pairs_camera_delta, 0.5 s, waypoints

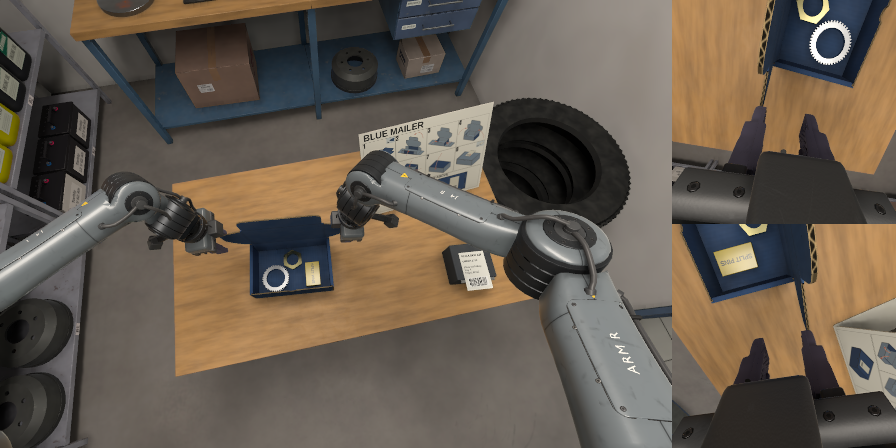R 26 17 810, -9 29 95, -5 -96 28, 36. L -295 45 799, 11 27 96, 17 94 -29, 37. Base. Camera 997, 0 -36 -93

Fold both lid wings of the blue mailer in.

R: position x=-4 y=-21 z=+19 rotation rx=+0.2 ry=-0.2 rz=-0.4 | L: position x=-2 y=-19 z=+18 rotation rx=+0.7 ry=-0.5 rz=+4.5 | base forward=+1 left=+0 turn_left=+0.0
